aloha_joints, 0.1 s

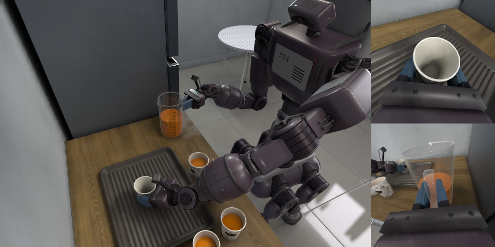R joints 1 -3 0 124 -153 35 -27, 560 -183 123, 96 27 -3, 27 -96 0, 17. L joints 86 35 -122 50 -109 -29 42, 839 148 55, 66 -67 -35, -71 -70 0, 62. Torso joints 256. Camera 916 635 777, -32 -69 -65, -91 41 0
[1.495, 0.608, -2.129, 0.875, -1.904, -0.502, 0.728, 0.66, 0.020, -0.059, -0.002, 2.169, -2.665, 0.619, -0.468, 0.18, 0.256]

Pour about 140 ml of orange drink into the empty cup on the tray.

[1.496, 0.611, -2.127, 0.881, -1.902, -0.500, 0.722, 0.66, 0.044, -0.067, 0.009, 2.190, -2.677, 0.667, -0.454, 0.00, 0.256]
